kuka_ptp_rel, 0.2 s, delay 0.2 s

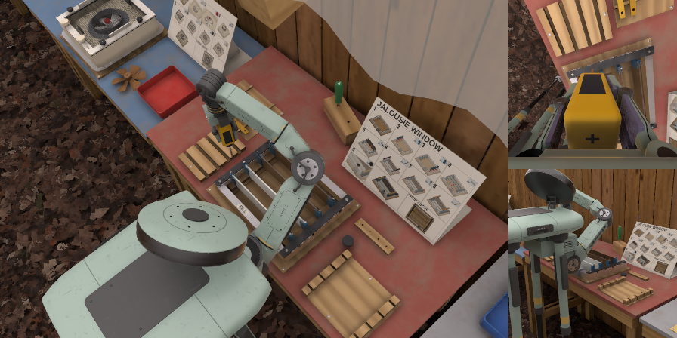R joints -1 121 -63 92 -55 112 35, 452 358 261, 0 1 -100, 96 -30 0, 41. Torso joints 585. Base. Camera 61 -515 1520, 25 47 -85, 77 -63 -12

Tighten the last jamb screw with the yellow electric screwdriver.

PTP_REL {A1 0.10, A2 0.05, A3 0.13, A4 0.10, A5 0.06, A6 0.00, A7 0.07}
GRIP(31.7)
SET_base({forward 24.7, left 19.3, turn_left 0.00})
